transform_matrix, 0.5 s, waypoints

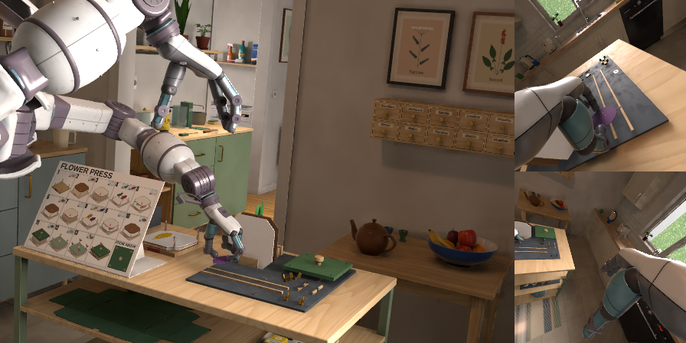R 392 -514 533, 1 -1 -100, 100 0 1, 119, tips 21 -14 152, 30 130 154, 6 130 155. L 660 69 44, 1 0 -100, -70 72 -1, 19, tips 25 -30 133, 26 -85 135, 9 -55 82. Base. Camera 68 -1783 687, 34 92 -18, 94 -33 8
right matrix: -0.001 1.000 0.011 0.392 1.000 0.001 -0.008 -0.514 -0.008 0.011 -1.000 0.533; gripper: 0.119; thumb: 0.021 -0.014 0.152; index: 0.030 0.130 0.154; middle: 0.006 0.130 0.155
left matrix: -0.715 -0.699 0.010 0.660 -0.699 0.715 -0.003 0.069 -0.005 -0.009 -1.000 0.044; gripper: 0.019; thumb: 0.025 -0.030 0.133; index: 0.026 -0.085 0.135; middle: 0.009 -0.055 0.082
base: 0.000 0.000 0.000

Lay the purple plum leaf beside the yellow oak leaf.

right matrix: -0.001 1.000 0.009 0.393 1.000 0.001 -0.010 -0.514 -0.010 0.009 -1.000 0.532
left matrix: -0.735 -0.678 0.003 0.606 -0.678 0.735 0.002 0.248 -0.004 -0.001 -1.000 0.070; gripper: 0.015; thumb: 0.025 -0.032 0.132; index: 0.026 -0.082 0.134; middle: 0.009 -0.054 0.082
